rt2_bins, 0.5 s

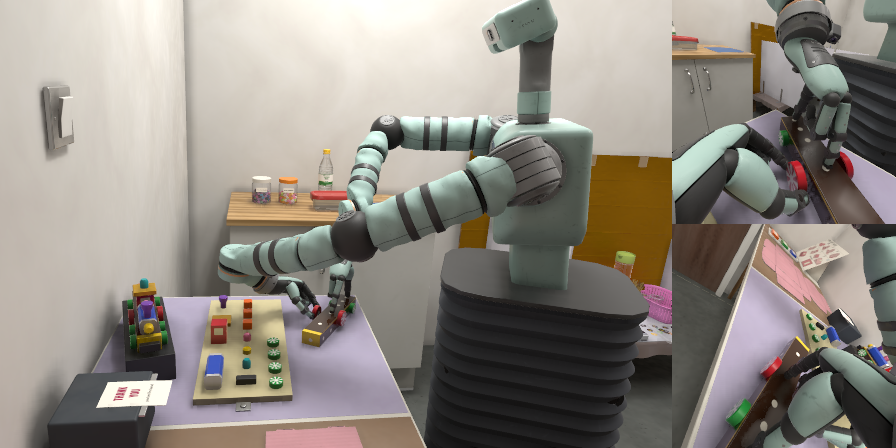R 392 112 38, 0 0 -100, 12 99 0, 57, tips 13 -10 103, 13 83 105, 6 36 62. L 440 148 22, -75 14 -64, 9 99 11, 18, tips 13 -17 104, 12 -58 106, 5 -38 54. Base. Camera 145 1145 517, 24 -93 -27, -96 -26 5

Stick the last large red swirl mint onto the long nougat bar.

0 128 128 128 128 128 128 122 128 128 128 128 128 128 128 128 128 123 127 127 128 128 128 246 128 128 128 128 128 128 128 128 128 128 128 128
